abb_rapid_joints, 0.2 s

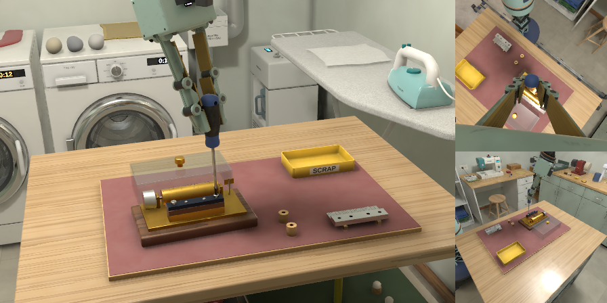R joints 42 38 87 3 73 -167, 590 -483 240, -21 25 -95, 82 57 -4, 30. Torso joints 145. Camera 755 580 652, -17 -90 -41, -98 20 -3
MoveAbsJ [41.9,38.3,87.0,2.5,73.4,-167.4], vmax, fine, tool0;
g_MoveTo 30.3;
Set_torso [145.2];

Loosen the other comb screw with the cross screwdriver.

MoveAbsJ [42.6,37.9,87.1,3.9,73.6,-163.7], vmax, fine, tool0;
g_MoveTo 0.9;
